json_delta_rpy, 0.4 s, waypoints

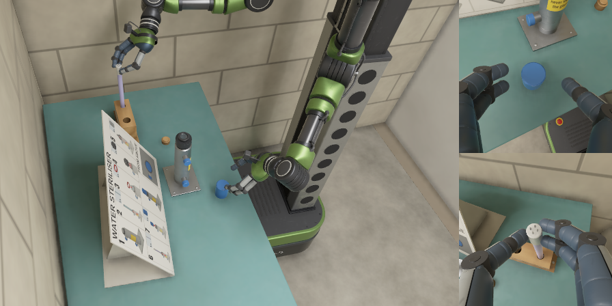R 636 -102 249, 70 33 -63, 42 -91 0, 11, tips 0 -16 145, 12 12 146, -12 13 146. L 342 279 98, 63 -27 -73, -39 -92 1, 64, tips 0 41 145, 12 -40 146, -12 -40 147. Camera 675 982 1174, -25 -58 -78, -96 25 12

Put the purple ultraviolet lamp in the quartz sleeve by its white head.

{"right": {"position": {"x": -24.6, "y": 45.4, "z": 88.4}, "rotation": {"roll": -0.5, "pitch": 0.4, "yaw": 0.2}, "grip": 0.00, "thumb": {"thumb_x": 0.0, "thumb_y": 8.6, "thumb_z": -3.2}, "index": {"index_x": 0.0, "index_y": -7.7, "index_z": -2.8}, "middle": {"middle_x": 0.0, "middle_y": -7.7, "middle_z": -2.7}}, "left": {"position": {"x": -0.1, "y": 0.0, "z": 0.0}, "grip": 0.51, "thumb": {"thumb_x": 0.0, "thumb_y": -0.6, "thumb_z": 0.0}, "index": {"index_x": 0.0, "index_y": -0.4, "index_z": 0.0}, "middle": {"middle_x": 0.0, "middle_y": 0.5, "middle_z": 0.0}}}
